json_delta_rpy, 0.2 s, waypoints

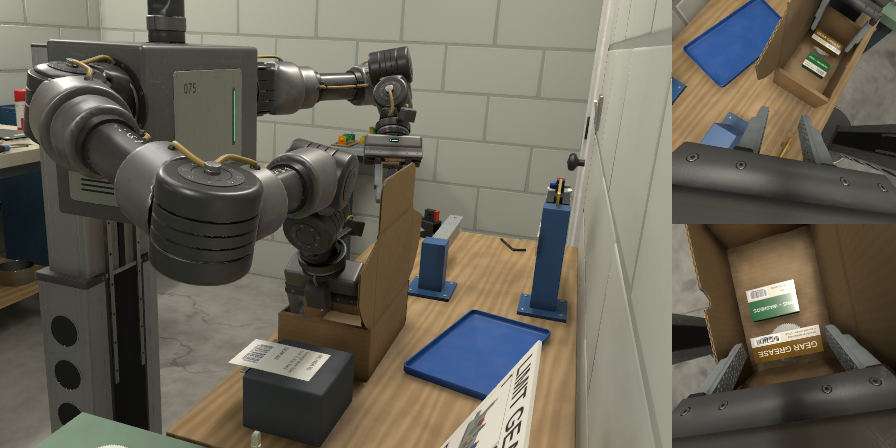R 404 -91 63, 0 42 -91, 100 0 0, 100. L 408 198 206, 20 -54 -82, -94 -34 0, 39. Base. Camera 708 -949 482, -32 91 -27, 94 35 4

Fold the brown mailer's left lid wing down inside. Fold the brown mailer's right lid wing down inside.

{"right": {"position": {"x": 0.1, "y": 0.7, "z": 38.2}, "rotation": {"roll": 0.2, "pitch": 0.0, "yaw": 0.2}}, "left": {"position": {"x": -0.8, "y": -0.6, "z": -0.4}, "rotation": {"roll": -0.1, "pitch": 0.1, "yaw": -0.4}}, "base": {"forward": -0.1, "left": 0.0, "turn_left": 0.0}}
